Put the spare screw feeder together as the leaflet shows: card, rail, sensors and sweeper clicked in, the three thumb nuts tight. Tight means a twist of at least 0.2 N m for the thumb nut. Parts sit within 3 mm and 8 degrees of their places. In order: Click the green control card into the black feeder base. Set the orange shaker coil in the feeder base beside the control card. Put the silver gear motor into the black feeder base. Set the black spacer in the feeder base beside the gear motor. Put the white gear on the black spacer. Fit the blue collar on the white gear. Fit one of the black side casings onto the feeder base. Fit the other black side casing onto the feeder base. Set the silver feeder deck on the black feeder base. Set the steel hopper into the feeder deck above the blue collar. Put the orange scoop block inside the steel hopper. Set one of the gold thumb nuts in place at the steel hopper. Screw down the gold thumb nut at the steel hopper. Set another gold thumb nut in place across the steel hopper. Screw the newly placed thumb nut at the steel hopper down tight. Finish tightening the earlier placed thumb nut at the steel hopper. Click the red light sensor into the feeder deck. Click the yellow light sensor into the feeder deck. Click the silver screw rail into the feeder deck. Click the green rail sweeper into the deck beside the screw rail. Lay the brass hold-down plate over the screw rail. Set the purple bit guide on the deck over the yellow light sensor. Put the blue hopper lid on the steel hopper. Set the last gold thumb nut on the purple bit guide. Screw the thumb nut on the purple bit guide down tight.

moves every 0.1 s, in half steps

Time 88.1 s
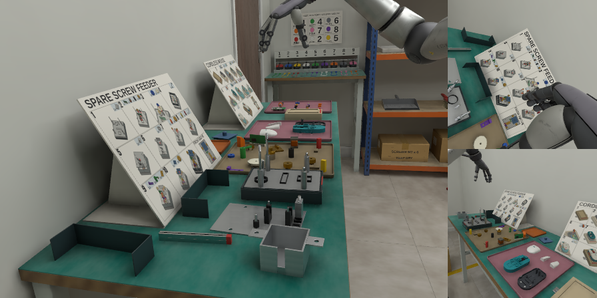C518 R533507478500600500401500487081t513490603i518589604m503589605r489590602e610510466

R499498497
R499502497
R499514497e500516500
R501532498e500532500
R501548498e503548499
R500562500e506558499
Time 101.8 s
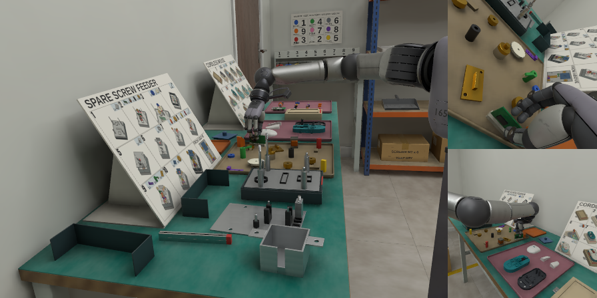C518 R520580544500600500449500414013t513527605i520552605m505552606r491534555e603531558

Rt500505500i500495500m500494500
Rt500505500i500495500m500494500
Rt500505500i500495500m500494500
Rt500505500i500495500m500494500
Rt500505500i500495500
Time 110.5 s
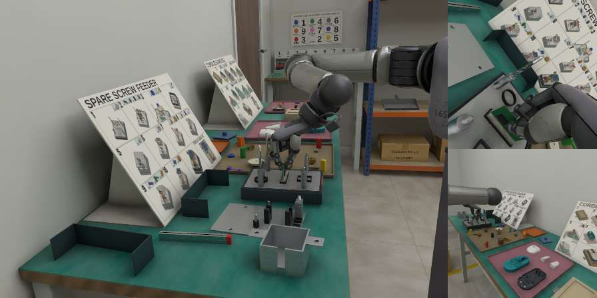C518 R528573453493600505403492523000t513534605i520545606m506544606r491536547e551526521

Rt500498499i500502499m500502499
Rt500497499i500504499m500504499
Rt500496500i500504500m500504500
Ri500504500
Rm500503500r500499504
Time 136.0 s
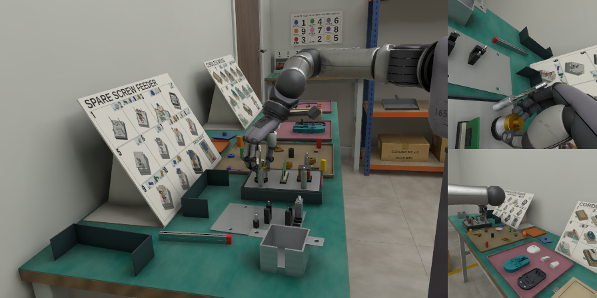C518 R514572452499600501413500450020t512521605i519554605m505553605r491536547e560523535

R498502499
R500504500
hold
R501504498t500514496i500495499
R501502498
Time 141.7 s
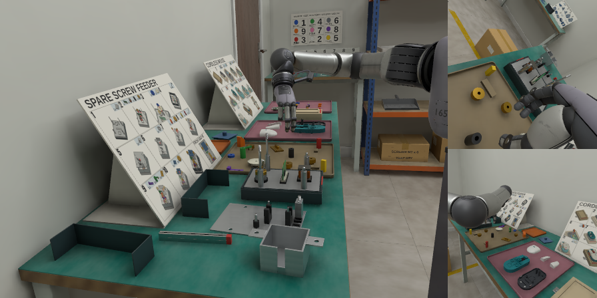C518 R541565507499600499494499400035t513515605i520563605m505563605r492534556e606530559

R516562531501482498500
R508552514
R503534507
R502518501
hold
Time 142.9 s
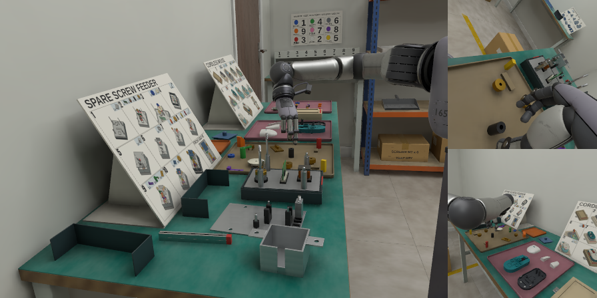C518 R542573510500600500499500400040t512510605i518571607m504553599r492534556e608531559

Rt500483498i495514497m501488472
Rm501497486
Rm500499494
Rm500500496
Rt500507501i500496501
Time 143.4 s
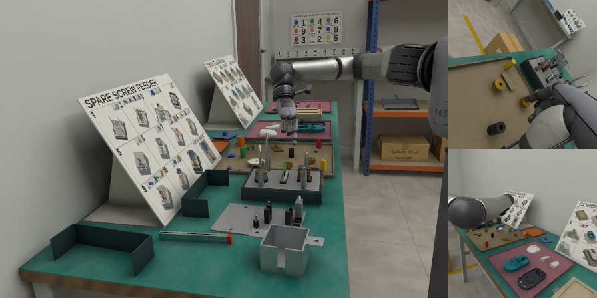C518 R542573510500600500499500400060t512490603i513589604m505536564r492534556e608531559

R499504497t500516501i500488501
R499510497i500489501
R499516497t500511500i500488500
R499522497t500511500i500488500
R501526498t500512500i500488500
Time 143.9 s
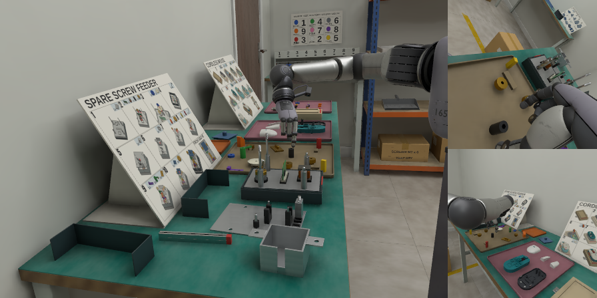C518 R542576510500600500500500400034t512508605i513572605m505536563r492534556e608531559

R501528498t500505500i500489500
R501526498t500502500i500495500
R499524497t500501500i500497500
R499518497t500503500
R499514497t500501500i500497500
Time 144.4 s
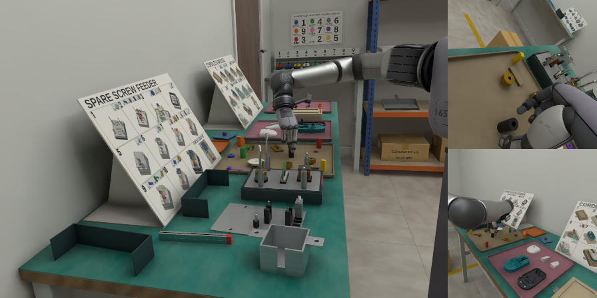C518 R542581510500600500499500400022t512515605i513562605m505536563r492534556e608531559

Rt500505499i500493499m500500498r500500498
Rt500502500i500498500m500501500r500500499
Ri500501500r500500501
Rt500503500i500497500r500500501
Rt500505500
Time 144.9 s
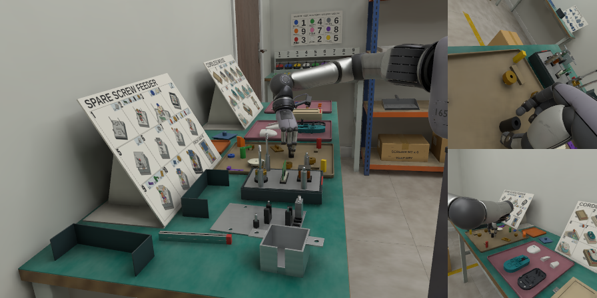C518 R542582510500600500499500400016t513519604i513558605m505537562r492534555e608531559

Rt500505500
Rt500505500i500496500
Rt500504500i500496500
Rt500504500i500496500
Rt500504500i500496500
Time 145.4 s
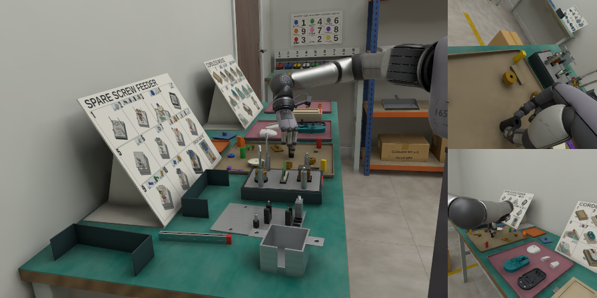C518 R542582510500600500499500400006t513526605i513552605m505537562r492534555e608531559

Rt500504500i500496500
Rt500501500i500499500
Rt500505498i500496498m500500499r500500499
Ri501495498m500500497r500500497
Rt500507498i501494498
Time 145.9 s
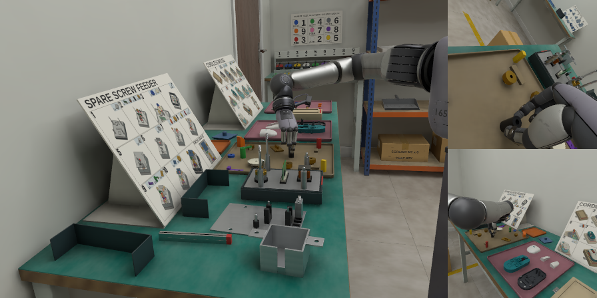C518 R542582510500600500499500400005t513527604i513551605m505537561r492534554e608531559

Rm500500497
Rm500500497r500500498
Rt501506499r500500498
Rm500500497
hold
R499492497500498500500r500501499
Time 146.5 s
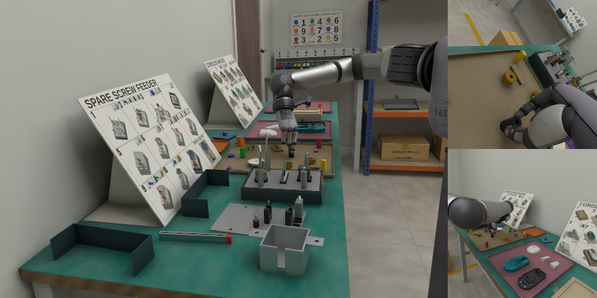C518 R542582510500600500499500400004t513527605i513551605m505537556r492534551e608531559

R499480497
R497464493500496500500
R493448484500494500500
R485432467500490500500
R473422445500484500500
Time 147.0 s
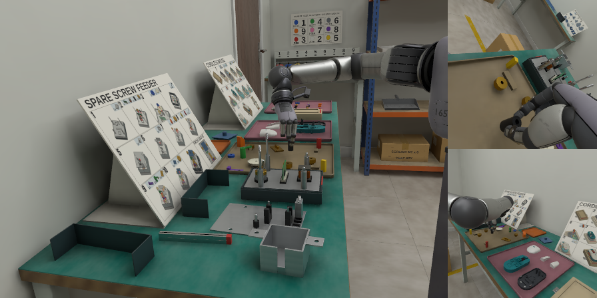C518 R541576509500600500502500400004t513527605i513551605m505537556r492535550e606530559

R461416423498480499500
R452416404498474499500
R445416392498470499500
R442418386497468501500
R441420383497466501500
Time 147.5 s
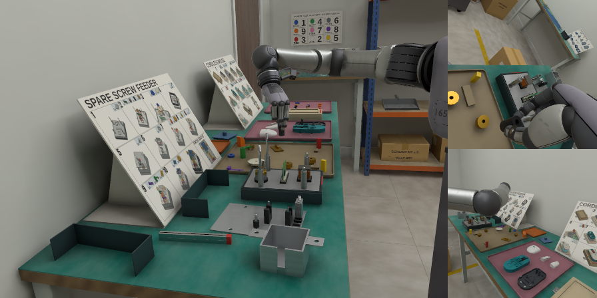C518 R533560492501600499518499402004t513527605i513551605m505537556r492535550e584525553

R442422381497466501500
R442436381498466499500
R442458378497468498500
R449498393498472499500
R462540417497478501500
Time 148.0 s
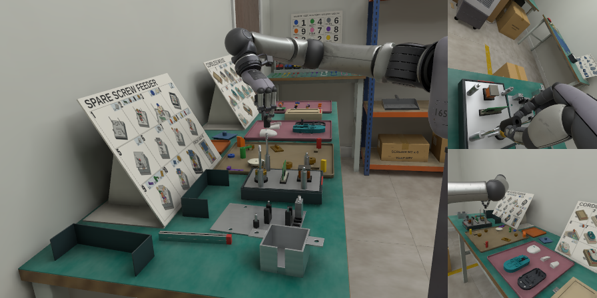C518 R519547467503600498543497410004t513527605i513551605m505537556r492535550e561516535

R478566448497484501500
R490570475497488501500
R496560488
R499546494
R502536497
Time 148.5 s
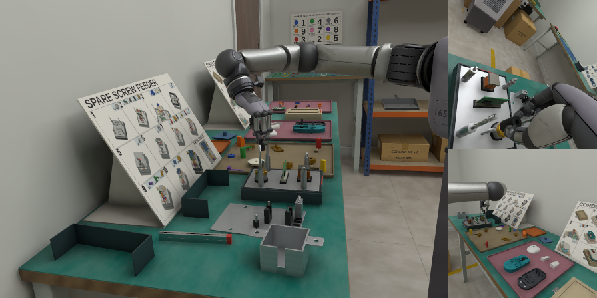C518 R516560460503600496550495414004t513527605i513551605m505537556r492535550e556518529

R503526499
R503518499
hold
hold
hold
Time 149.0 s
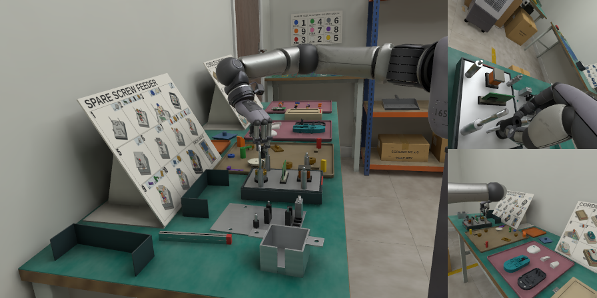C518 R516564460503600496550496414004t513527605i513551605m505537556r492535550e556519529

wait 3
R502498501
hold
hold
R503498499
hold
hold
R502498497502500501500
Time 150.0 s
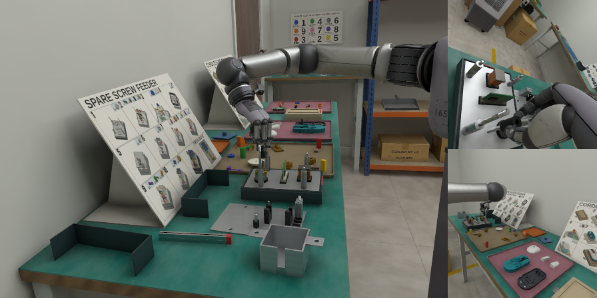C518 R516564460503600496550496413004t513527605i513551605m505537556r492535550e556519529

R503500495504500500500
Re496504495
R502504497
hold
R503504499
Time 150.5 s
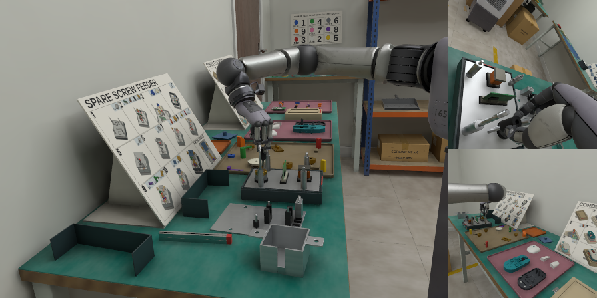C518 R516564460503600498550497413004t513527605i513551605m505537556r492535550e556520528

R503504499
hold
R501502498
R502502497
hold
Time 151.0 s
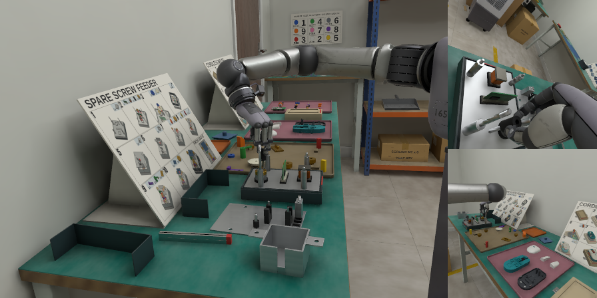C518 R516565460503600498550497413004t513527605i513551605m505537556r492535550e556520528

R504500498
hold
R503500502
hold
R499500502
hold
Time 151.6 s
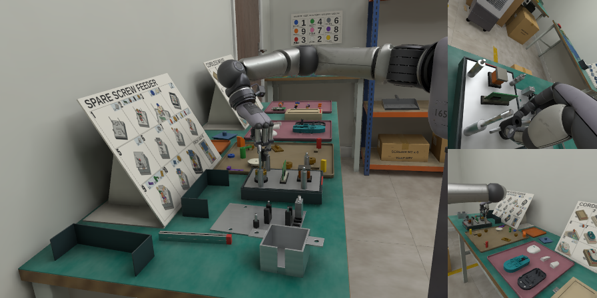C518 R517565460503600498550497413004t513527605i513551605m505537556r492535550e556520529

R499500497
hold
hold
R503502499
R503506499
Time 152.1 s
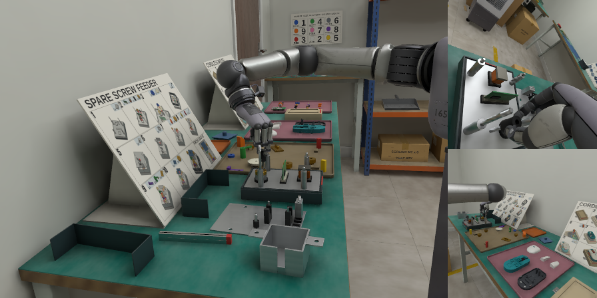C518 R516565460503600498550497413004t513527605i513551605m505537556r492535550e556520528

R503510499
R501512498
R501514498
R501514498
R501514498
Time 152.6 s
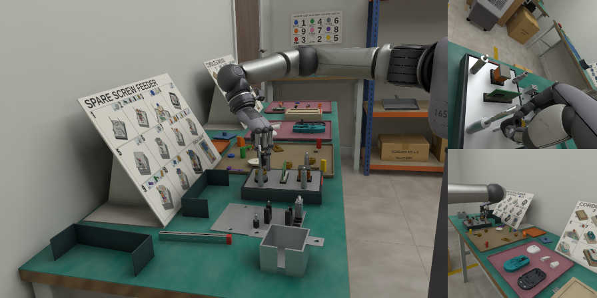C518 R516568460503600498550497413004t513527605i513551605m505537556r492535550e555521528

R503514499
R503514499
R503514499
R501514498
R501514498
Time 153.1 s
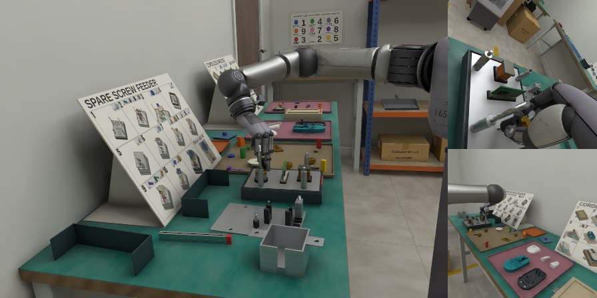C518 R517571460503600498550497413004t513527605i513551605m505537556r492535550e555522528

R501514498
R503514499
R503514499
R503512499
hold
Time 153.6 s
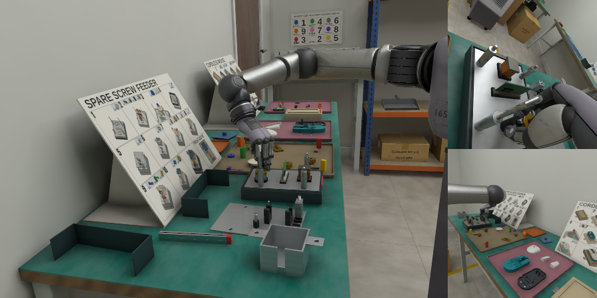C518 R517574460503600498550497413004t513527605i513551605m505537556r492535550e555523528

R501504498
hold
Rt501507498i500495499
hold
hold
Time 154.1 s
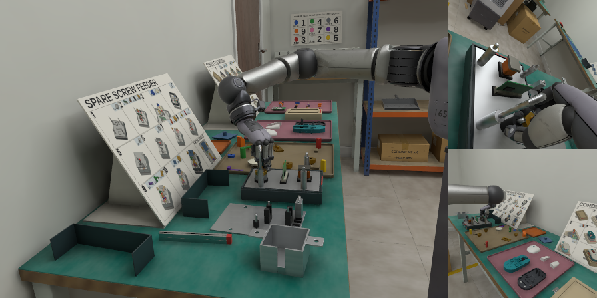C518 R516575460503600498550497413004t513528604i513551605m505537556r492535550e555523528

Rt501505499i501495499
Rt500502499i500498499
Rt500499500i500501500
Rt500498500i500502500
Rt500497500i500503500
Rt500496500i500504500
Rt500495500i500504500m500500502r500499502
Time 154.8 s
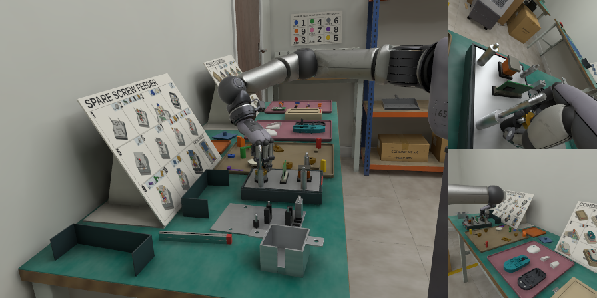C518 R516575460503600498550497413010t513524605i513555605m505537556r492535550e555523528

Rm500499504r500499504
Rt500498500
Rm500500504r500500503
Rm500500502r500500502
R503486499m500500502
R502468501
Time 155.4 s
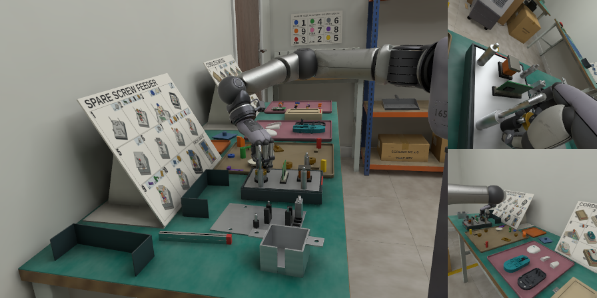C518 R516575460503600498550497413013t512521605i513557605m505536561r492534555e555523528

R502444501m500500501
R501426503t500498500i499502500
R501406510502500501500t500490500i499511500e504482505
R502390520t500481500i500519500
R501394548i500517500
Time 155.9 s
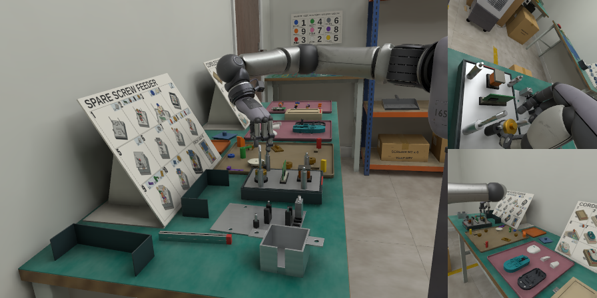C518 R516560461502600499550498413027t512513605i512567606m505536562r492534555e556519529

R500410575501500503500
R498452600
R499496615
R499536618502500501500
R499560615503500502500
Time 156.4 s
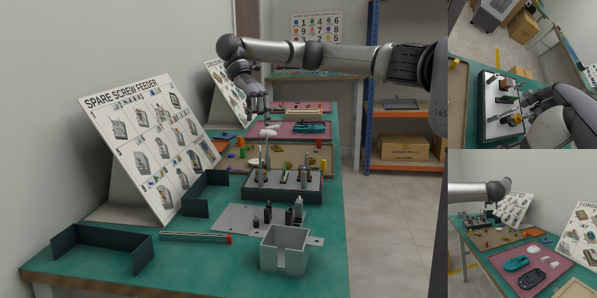C518 R516552480501600499550498413043t512502604i512577606m505536562r492534555e563518537

R499578599
R499590580
R501590555
R501584536
R500568519
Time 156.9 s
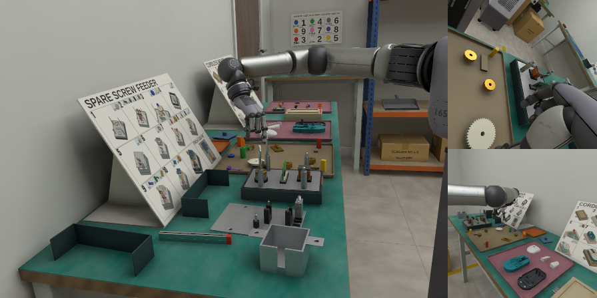C518 R515567495500600500550500413043t512502604i512577606m505536562r492534555e569523543

R501554510
R501536503
hold
hold
hold
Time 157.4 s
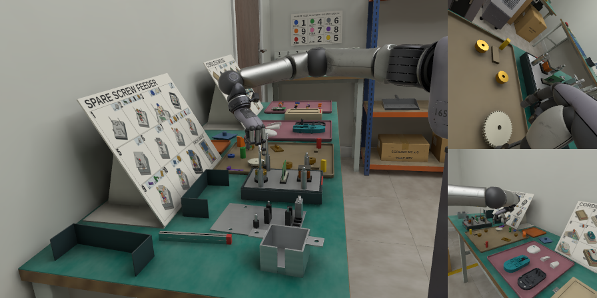C518 R515576498500600500550500413043t512502604i512577606m505536562r492534555e569524543

hold
R501514498
R503526499
R503536499
R503534499
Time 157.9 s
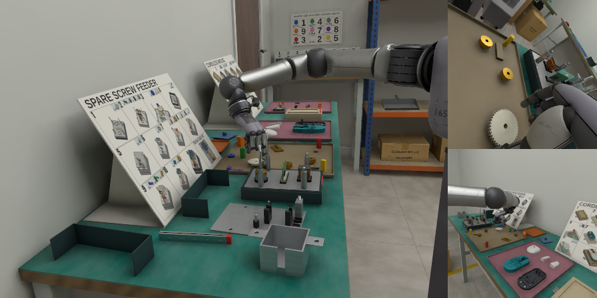C518 R515580498500600500550500413043t512502604i512577606m505536562r492534555e568524543

R501528498
R501522498
R501516498
R501512498
hold
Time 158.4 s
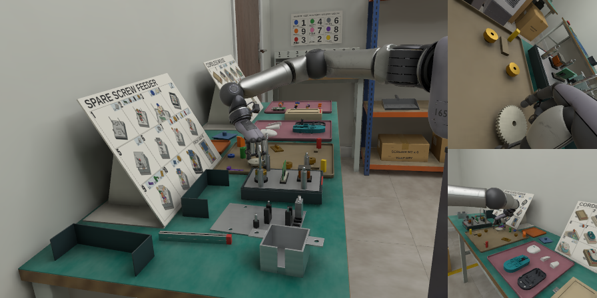C518 R515584498500600500550500413043t512502604i512577606m505536562r492534555e568525542

hold
R501500498
Rt500504500i500497500
Rt500505500
Rt500505500i500497500
Rt500504500i500497500
Rt500504500i500497500
Ri500496500
Rt500503500
Rt500504500i500496500
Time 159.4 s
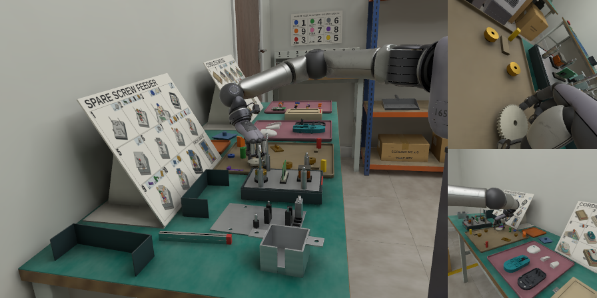C518 R515585497500600500550500413032t512509604i513570606m505536562r492534555e568525542

Ri500496500
Rt500504500i500496500
Rt500501500i500499500
Rt501505499i501495499m500500499r500500499
Rt501510499i501490499m500500497r500500497
hold
Rt501511499i501489499m500500497
Rm500500497r500500498
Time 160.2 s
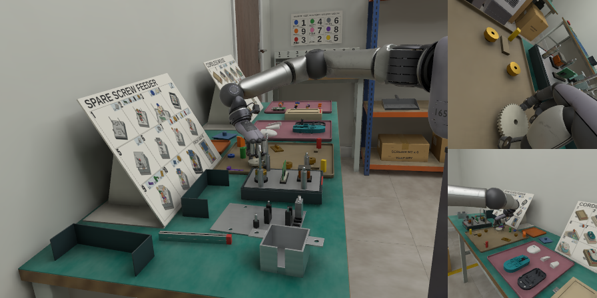C518 R515585497500600500550500413027t513513604i513567605m505536559r492534552e568525542

Rr500500498
Rm500500497r500500498
hold
R501492498m500500498r500500498
R501480498
R501464498m500501498r500501498
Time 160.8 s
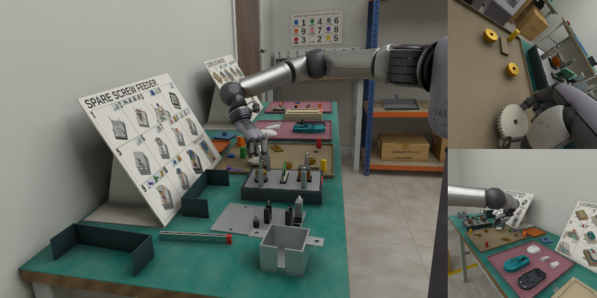C518 R515583497500600500550500413027t513513604i513567605m505536555r492534549e568525542

R502448497
R502428494
R502408489
R502390478r500501499
R502378463
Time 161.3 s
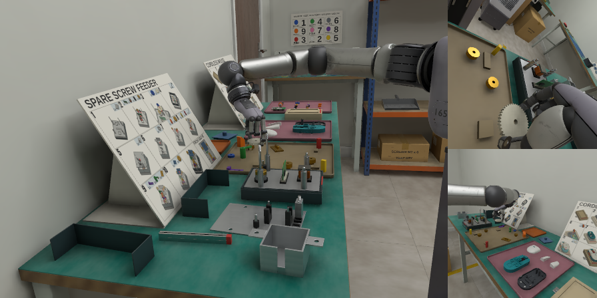C518 R515567495500600500550500413027t513513604i513567605m505537553r492535548e569522543

R504380441e480482483
R504390418e471476470
R507414396e462480462
R506436378e457476452
R504474373
